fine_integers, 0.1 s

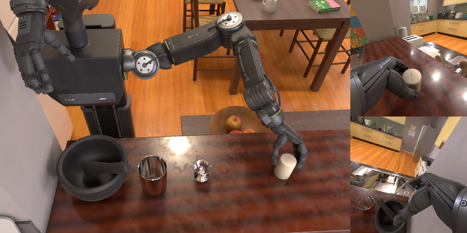R 417 64 1486, 12 37 -92, 96 -28 1, 81, tips 13 -10 103, 18 89 104, 3 90 105, -11 90 102, -24 88 86. L 452 604 1171, 57 -11 -82, -19 -98 0, 49, tips 13 -10 105, 18 -71 105, 4 -73 105, -10 -72 102, -23 -73 92. Camera 895 268 1872, -67 4 -74, 5 100 0
41665,6353,148634,-22989,-17320,-4706,8060,1252,-1035,10329,1776,8898,10428,330,8962,10528,-1056,8989,10218,-2365,8784,8576,45188,60357,117099,29263,-2744,9332,4908,1278,-1007,10467,1774,-7083,10541,351,-7268,10527,-1049,-7163,10193,-2295,-7323,9188

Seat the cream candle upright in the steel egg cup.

41624,6325,148648,-22982,-17318,-4729,8060,1252,-1034,10330,1776,8898,10428,330,8961,10529,-1056,8989,10218,-2365,8784,8577,45324,60308,116814,29273,-2741,9345,5072,1296,-759,10473,1773,-7183,10540,347,-7170,10525,-1053,-7133,10193,-2291,-7306,9195
